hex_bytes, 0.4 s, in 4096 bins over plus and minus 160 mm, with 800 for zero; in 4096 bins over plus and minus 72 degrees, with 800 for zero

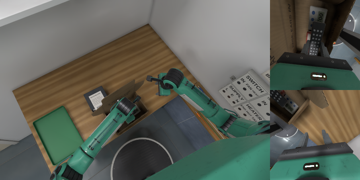R 199 828 327, -11 98 15, -4 -16 99, 50. L 20 928 187, 0 100 -1, 59 -1 -81, 37. Camera 1839, 8 93 35, 100 -8 0

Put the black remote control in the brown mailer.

8008008008008008008BD7FF8009028058038008BE
